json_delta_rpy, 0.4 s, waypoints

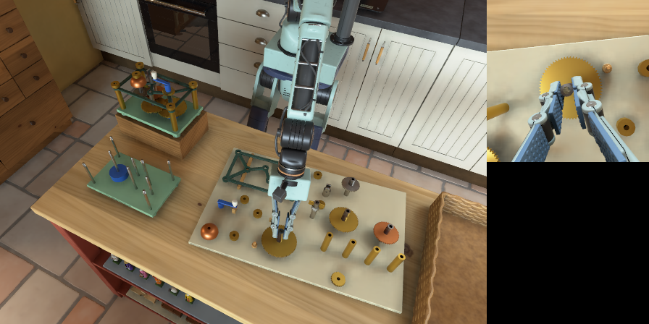R 692 207 907, 34 10 -93, 28 -96 0, 15. Base. Camera 1118 289 1703, -58 -26 -77, -43 90 1

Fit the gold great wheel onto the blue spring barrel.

{"arm": {"position": {"x": 1.3, "y": -65.1, "z": 68.8}, "rotation": {"roll": 0.0, "pitch": -0.2, "yaw": -5.7}, "grip": 0.00}, "base": {"forward": -0.2, "left": 0.2, "turn_left": 0.0}}
